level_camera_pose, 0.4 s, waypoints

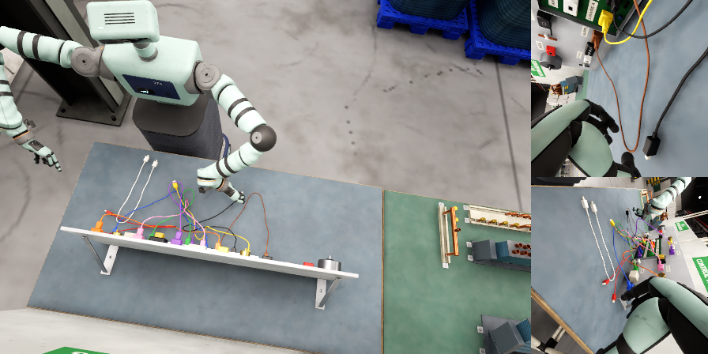R -793 1118 450, -16 86 -48, 95 0 -32, 60, tips 13 -10 103, 13 88 104, 5 37 63. L -41 1236 384, 34 88 34, -70 0 71, 19, tips 14 -17 90, 14 -61 91, 5 -36 62. Base. Camera 1290, 6 93 35, 100 -6 0
R302780362484586452595500468060t500500500i500500500m500500500 L490809346534588534430500571019t500500500i500500500m500500500 B500500500

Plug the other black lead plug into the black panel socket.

Rt501501501i500501499 L490809347535586536429500570019
